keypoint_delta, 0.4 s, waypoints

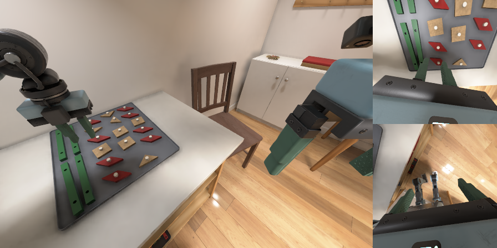R 175 146 88, 0 100 0, 100 0 -1, 110. L -295 259 245, 1 100 0, 90 0 43, 31. Base. Head 0 41. Camera 421, 0 66 75, 100 0 0

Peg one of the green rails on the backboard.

R500500500 L416597490492500512508500488 B500500500
